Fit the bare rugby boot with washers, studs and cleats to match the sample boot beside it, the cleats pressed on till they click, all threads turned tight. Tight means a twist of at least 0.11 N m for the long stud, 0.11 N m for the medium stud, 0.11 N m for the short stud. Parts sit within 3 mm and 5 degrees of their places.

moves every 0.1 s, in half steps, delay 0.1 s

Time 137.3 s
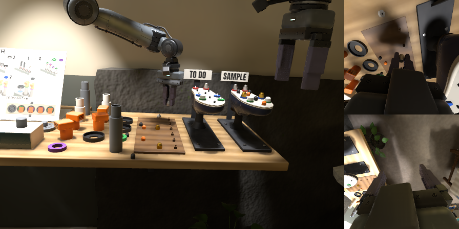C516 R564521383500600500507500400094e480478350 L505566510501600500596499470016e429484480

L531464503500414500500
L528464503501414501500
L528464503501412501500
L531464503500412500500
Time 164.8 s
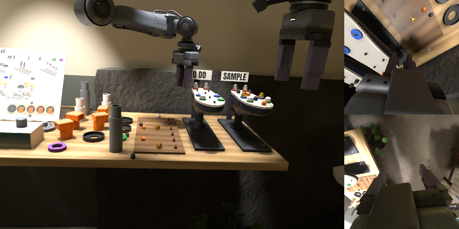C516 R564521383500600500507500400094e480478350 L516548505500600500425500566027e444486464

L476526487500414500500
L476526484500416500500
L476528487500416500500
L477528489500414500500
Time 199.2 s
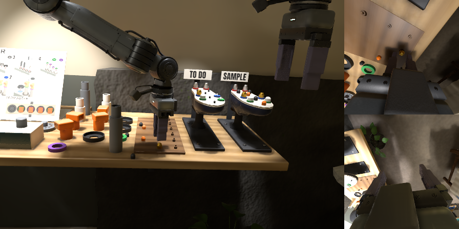C516 R564521383500600500507500400094e480478350 L498579450500600500534500406027e420483443

L500524500e508504514
L499522501e508504511
L501516501500500500500e508502503
L500512500
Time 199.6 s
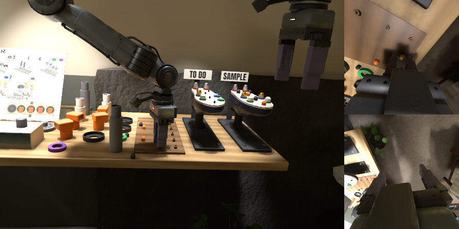C516 R564521383500600500507500400094e480478350 L498585450500600500534500406027e422484444

L500506500
hold
L500500500
L500500500500500500483
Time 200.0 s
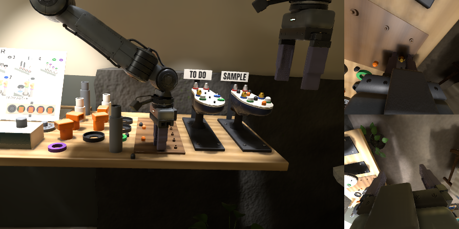C516 R564521383500600500507500400094e480478350 L498587450500600500534500406027e423484444

hold
hold
hold
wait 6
L501486499
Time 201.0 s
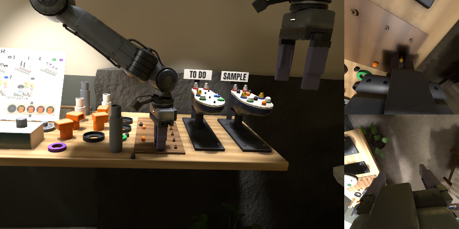C516 R564521383500600500507500400094e480478350 L498587450500600500534500406016e423484444

L504468501500496500500
L513450513500476500500
L525438526500454500500
L532434530500436500500
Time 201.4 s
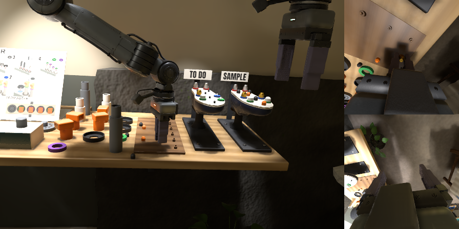C516 R564521383500600500507500400094e480478350 L500580451500600500541500409016e421484444

L534438531501422501500
L534444531501416501500
L534446531500416500500
L531450528500416500500
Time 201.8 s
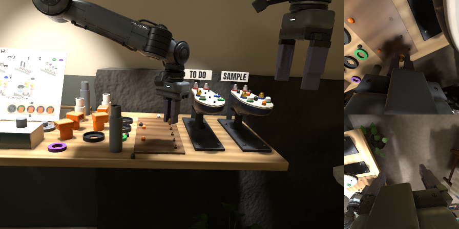C516 R564521383500600500507500400094e480478350 L507566458500600500584500445016e426484443

L528452528500414503500
L531454528499414501500e546510547
L532456530500414500500e535508567
L532458530501414501500e531504582
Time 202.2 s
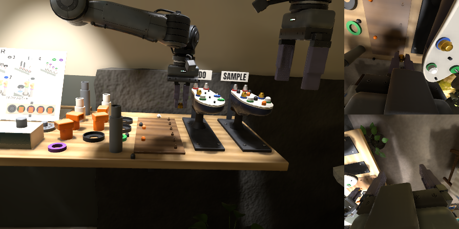C516 R564521383500600500507500400094e480478350 L514555464500600500600500509016e436486448

L535456530500414500500e529500581
L539458528500414500500e531498568
L541462527500414500500e534494554
L547464527500414500500e537494534
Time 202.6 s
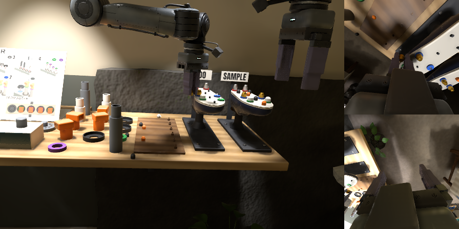C516 R564521383500600500507500400094e480478350 L522546470500600500573500569016e443486466

L554468526499414499500e541492519
L559476526499418499500e555490507
L564484524500422500500e564488496
L561490519500436500500e561486488
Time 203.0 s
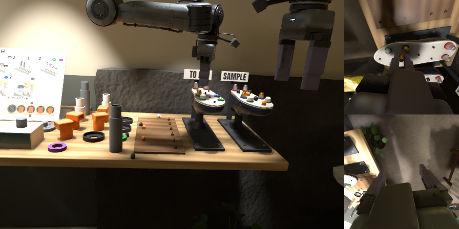C516 R564521383500600500507500400094e480478350 L534539476500600500517500599016e453484471

L549498516500452500500
L530508510501470499500
L514512506501484499500
L503510500
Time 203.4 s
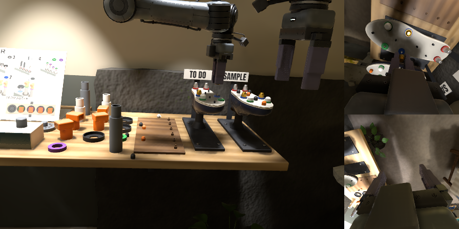C516 R564521383500600500507500400094e480478350 L545538480500600500479500598016e465481467

hold
hold
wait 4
L499502501
L499508501
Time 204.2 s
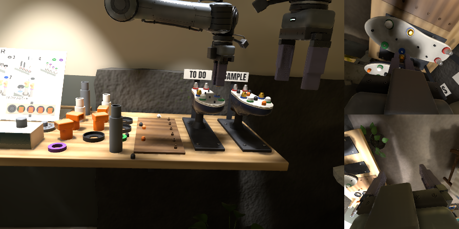C516 R564521383500600500507500400094e480478350 L545540480500600500476500597016e466481465

L500510500
L500510500
L500510500
L500510500
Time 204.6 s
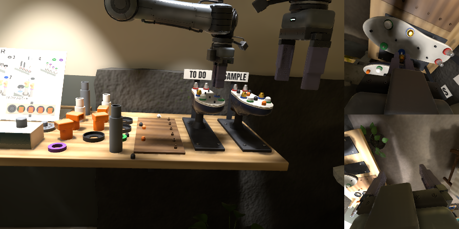C516 R564521383500600500507500400094e480478350 L545541480500600500476500597016e466481463

L500510500
L500508500
L500508500
L500510500
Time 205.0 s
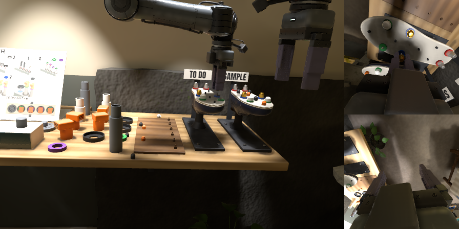C516 R564521383500600500507500400094e480478350 L545544480500600500476500597016e466481461

L500510500
L501510499
L500510500
L500508500
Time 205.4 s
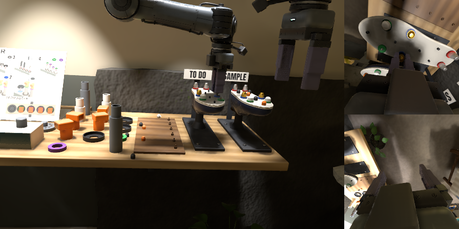C516 R564521383500600500507500400094e480478350 L545546480500600500476500597016e467481458

L500510500
L500510500
L500500500
hold
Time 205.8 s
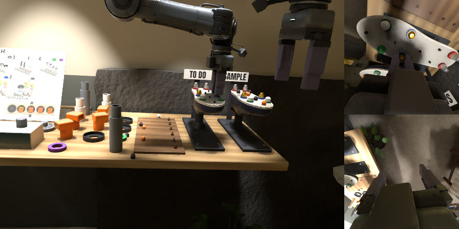C516 R564521383500600500507500400094e480478350 L545547480500600500476500597016e467481457

hold
hold
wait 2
L500500500500534500500
L500500500500570500500
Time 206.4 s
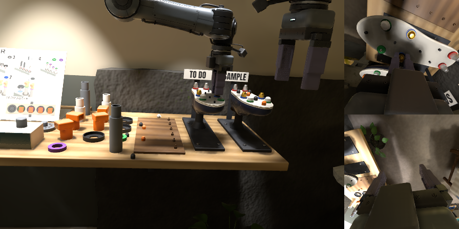C516 R564521383500600500507500400094e480478350 L545547480500600500476500597016e467481457

L500500500500590500500
L500500500500600500500
L500500500500606500500
L499500499500606500500
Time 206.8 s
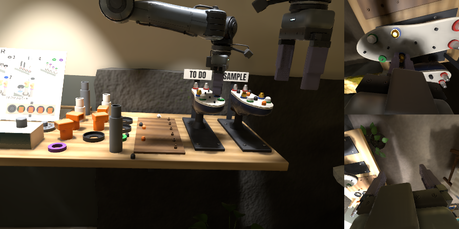C516 R564521383500600500507500400094e480478350 L545547480500600500539500592016e462483460

L499500499500606500500
L499500499501606501500
L499500499501606501500
L499500499500606500500
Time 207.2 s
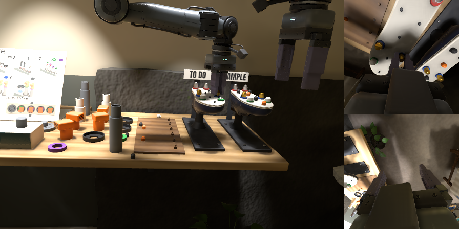C516 R564521383500600500507500400094e480478350 L545547480500600500594500533016e458484462

L499500499500606500500
L497500497500604500500
L497500497499604501500
L497500497500606503500
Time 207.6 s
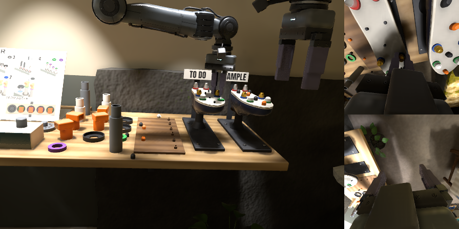C516 R564521383500600500507500400094e480478350 L545547480501600500589500454016e456484463

L497500497501606501500
L497502497500606500500
L496502499499606501500
L496502499500606503500
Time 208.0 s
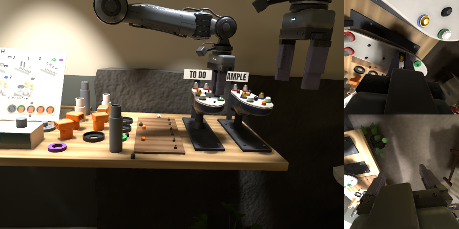C516 R564521383500600500507500400094e480478350 L545547480501600500527500404016e456484465

L496502499501606501500
L497502500501606501500e521492521
L497502500501606501500
L497502500501604501500
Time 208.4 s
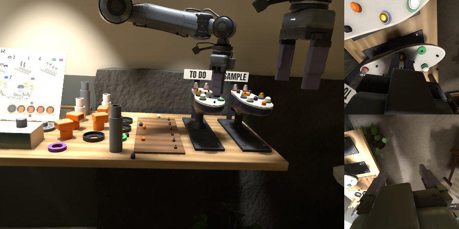C516 R564521383500600500507500400094e480478350 L545547480501600500448500415016e460483468

L497502500501604501500
L497502500501606501500
L497502500500606500500
L497502500500606500500e514490526
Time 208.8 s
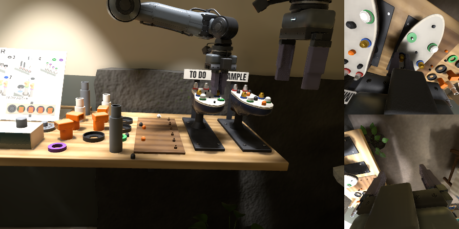C516 R564521383500600500507500400094e480478350 L545547480500600500402500479016e465481474

L499502501501606501500e504496507
L499502501501606501500e500500500
L499502501500606500500e499500499
L499502501500604500500e500500503
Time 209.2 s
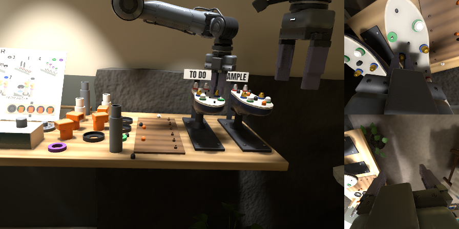C516 R564521383500600500507500400094e480478350 L545547480500600500418500558016e466479477

L500502500500594500500e501498504
L500502500500578500510e500500500
L500502500500546500507
hold
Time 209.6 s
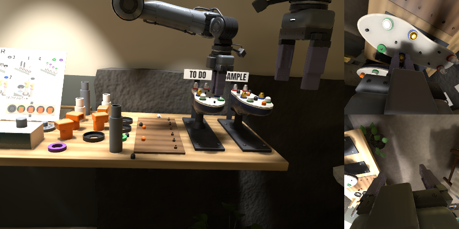C516 R564521383500600500507500400094e480478350 L545547480500600500476500597016e466479477

hold
hold
hold
L500500500500494500500
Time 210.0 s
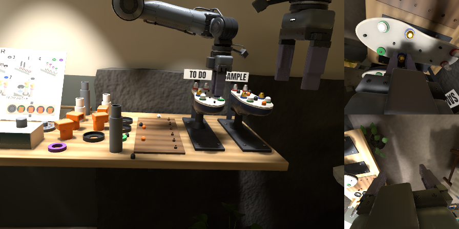C516 R564521383500600500507500400094e480478350 L545548480500600500483500598023e467479478

L500500500500466500500
L500500500500434500500
L501500499500412500500
L501498499500400500500
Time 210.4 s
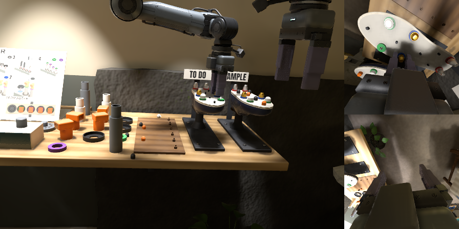C516 R564521383500600500507500400094e480478350 L545548480500600500465500594023e465480475

L500500500500396500500
L499500501501396499500
L499500501501396499500
L501500499500396500500
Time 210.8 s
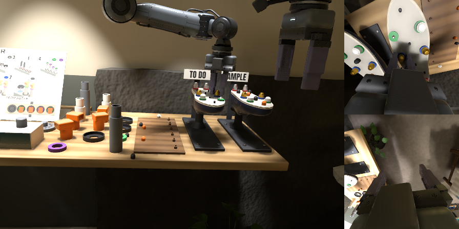C516 R564521383500600500507500400094e480478350 L545548480500600500406500534023e461483469

L501500499500396500500
L500498500500396500500
L497500500500396500500
L500500500501396501500
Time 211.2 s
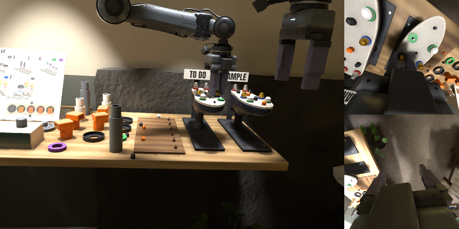C516 R564521383500600500507500400094e480478350 L545547480500600500411500455023e457484465

L501500501501396501500
L503500500500396500500
L500500500500396500500
L500500500501396499500
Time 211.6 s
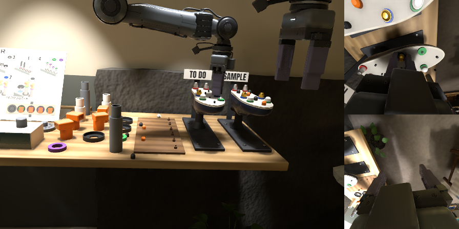C516 R564521383500600500507500400094e480478350 L545548480500600500471499404023e456484464

L500500500501396499500
L500500500500396500500
L500500500499396501500
L500500500500396500500
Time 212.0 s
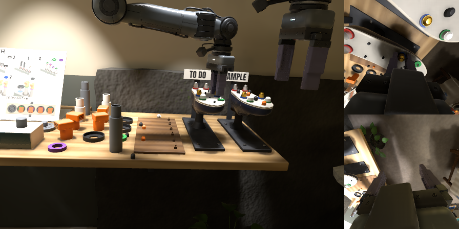C516 R564521383500600500507500400094e480478350 L545548480500600500550500413023e457484462

L500500500501396501500e524492490
L500500500501396501500
L503500500500396500500
L499500501500396500500
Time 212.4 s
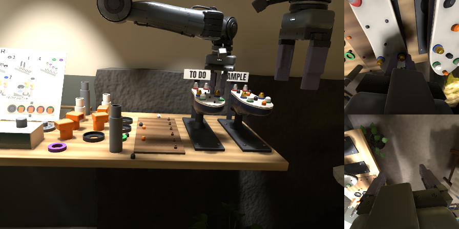C516 R564521383500600500507500400094e480478350 L545547480500600500597500476023e462483460

L499500499500396500500
L500500500500396500500
L500500500499396501500e531488480
L500500500501396501500e518494493
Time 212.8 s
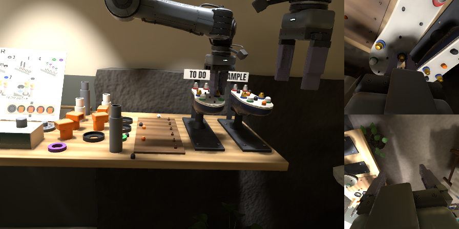C516 R564521383500600500507500400094e480478350 L545548480501600500584500554023e468480455

L500500500501396501500e504498501
L499500501500396500500e499500504
L500500503500406500500e499500501
L500500500500422500500e500500500
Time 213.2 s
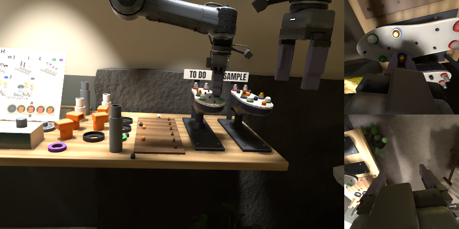C516 R564521383500600500507500400094e480478350 L545548480500600500519500598023e470480454

L500500500500454500500
hold
hold
L500500500500500500485
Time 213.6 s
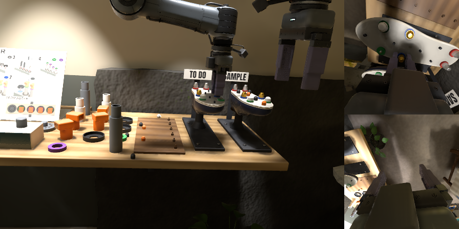C516 R564521383500600500507500400094e480478350 L545548480500600500482500598023e471479454

hold
hold
hold
hold
hold
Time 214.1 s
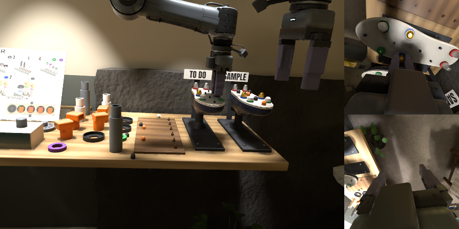C516 R564521383500600500507500400094e480478350 L545548480500600500482500598016e471479454

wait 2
L500500500500534500500
L500500500500570500500
L500500500500590500500
L500500500500600500500
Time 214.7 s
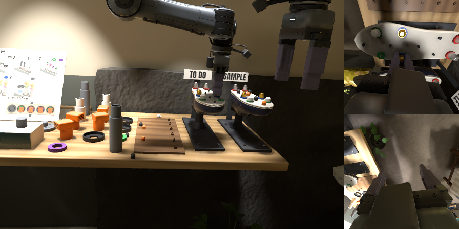C516 R564521383500600500507500400094e480478350 L545548480500600500517500599016e468480456

L501500499500606500500
L501500499500606500500
L500500497500606500500
L500500497500606500500
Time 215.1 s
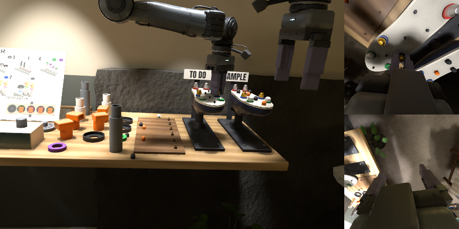C516 R564521383500600500507500400094e480478350 L545548480500600500583500556016e462483460

L500500497500604500500
L500500497500604500500
L499500496500606500500
L497500497500606500500
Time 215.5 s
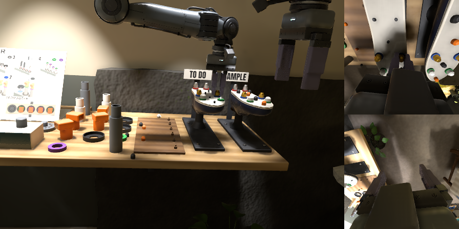C516 R564521383500600500507500400094e480478350 L545548480500600500598500479016e458484462

L497500497500604500500
L497500497500604500500
L497500497499606501500
L497500497499606501500
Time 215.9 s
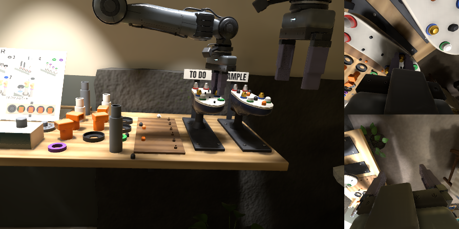C516 R564521383500600500507500400094e480478350 L545548480500600500552500415016e456484464

L496500499499604501500
L496500499500604500500
L496502499500606500500
L496502499500606503500
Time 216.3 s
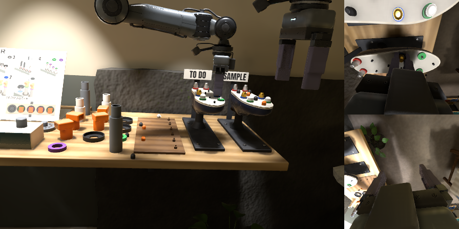C516 R564521383500600500507500400094e480478350 L545548480501600500474500404016e457484465

L497502500501604501500e520492520
L497502500501604501500
L497502500501604501500
L497502500500606500500
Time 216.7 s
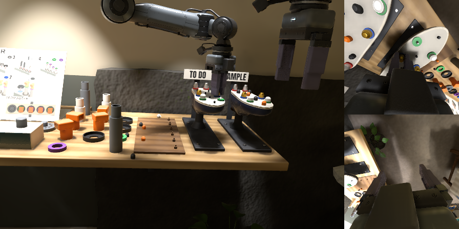C516 R564521383500600500507500400094e480478350 L545548480500600500412500453016e460483469

L499502501500606500500
L499502501500604500500
L499502501500604500500e518486535
L499502501500604500500e511490526
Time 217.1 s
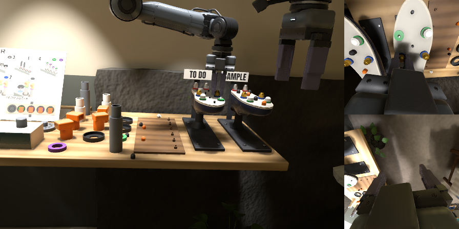C516 R564521383500600500507500400094e480478350 L545548480500600500405500532016e465480475

L499502501501604499500e504496513
L499502501501604499500e500500503
L500502500500594500500e497502497
L500502500500578500510e499498501
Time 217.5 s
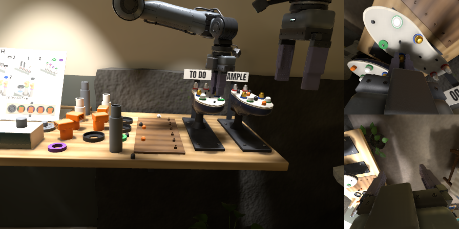C516 R564521383500600500507500400094e480479350 L545548480500600500456500590016e467479478

L500502500500544500507
L500502500500514500500
hold
L501498499500492500500
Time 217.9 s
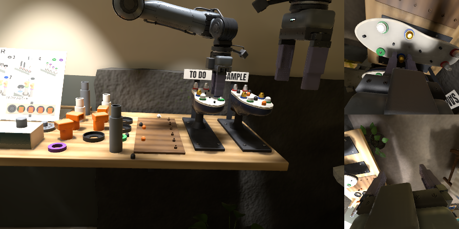C516 R564521383500600500507500400094e480478350 L545548480500600500484500599024e467479479

L501498499500464500500
L501500499500434500500
L499502501500412500500
L500500500500400500500
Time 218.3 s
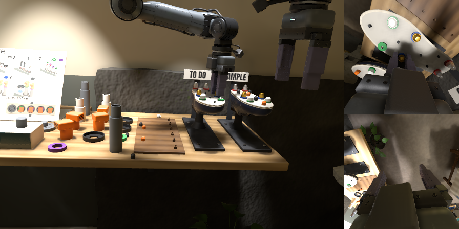C516 R564521383500600500507500400094e480478350 L545548480500600500450500587023e466480476

L500500500500396500500
L500500500501396499500
L500500500503396500500
L500500500501396501500
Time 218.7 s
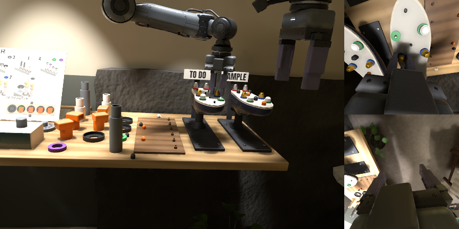C516 R564521383500600500507500400094e480478350 L545548480500600500406500534023e461482470

L500500500500396500500
L500500500500396500500
L500500500500396500500
L500500500500396500500
